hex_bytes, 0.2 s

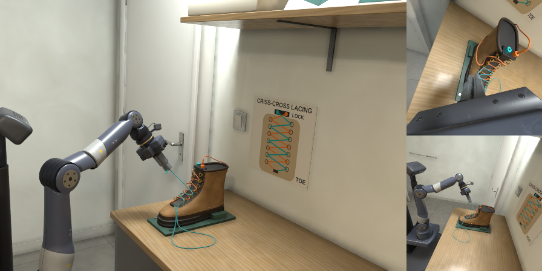R -112 441 1426, 62 78 10, 75 -55 -38, 3. Base. Camera 642, 1 21 98, 100 -6 0

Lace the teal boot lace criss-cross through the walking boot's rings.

7A18C87BB85596E51FFF5800800800
